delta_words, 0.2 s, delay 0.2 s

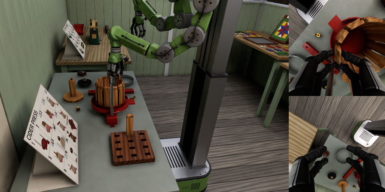R -28 434 1786, 0 100 0, 69 0 -72, 50, tips 18 -33 147, 18 33 147, -18 33 146, -18 -32 146. L -144 558 1257, 0 100 0, -55 0 -84, 8, tips 18 13 146, 18 -11 146, -18 -4 146, -18 6 146. Base. Camera 765, 3 48 88, 100 -6 0

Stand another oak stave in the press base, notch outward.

R right 0 tipaway 0 open 1t500500500i500500500m500500500r500500500 L right 1 down 5 near 4 tipaway 0 close 8t500484493i500523488m500524486r500477487 B500500500
